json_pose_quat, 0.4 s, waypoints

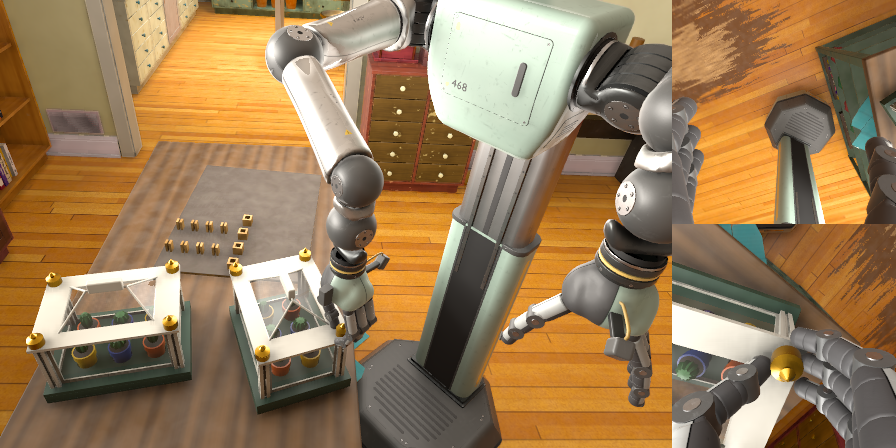R 510 52 166, 0 2 -100, -5 100 2, 21, tips 0 -18 145, 23 14 146, 0 20 148, -23 15 146. L 448 384 376, -1 0 -100, 40 -92 0, 126, tips 0 76 145, 23 -74 147, 0 -74 147, -23 -74 147. Base. Camera 931 440 847, -56 -56 -61, -74 67 6
{"right": {"position": [0.510, 0.052, 0.166], "rotation": [0.000, 0.026, -1.000, -0.008], "gripper": 0.021, "thumb": [0.000, -0.018, 0.145], "index": [0.023, 0.014, 0.146], "middle": [0.000, 0.020, 0.148], "ring": [-0.023, 0.015, 0.146]}, "left": {"position": [0.448, 0.384, 0.376], "rotation": [0.001, -0.979, -0.206, 0.003], "gripper": 0.126, "thumb": [0.000, 0.076, 0.145], "index": [0.023, -0.074, 0.147], "middle": [0.000, -0.074, 0.147], "ring": [-0.023, -0.074, 0.147]}, "base": [0.000, 0.000, 0.000]}

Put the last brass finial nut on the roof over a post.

{"right": {"position": [0.508, 0.052, 0.166], "rotation": [-0.004, -0.406, -0.914, -0.010], "gripper": 0.006, "thumb": [0.000, -0.015, 0.144], "index": [0.023, 0.013, 0.146], "middle": [0.000, 0.014, 0.146], "ring": [-0.023, 0.014, 0.146]}, "left": {"position": [0.448, 0.383, 0.377]}}
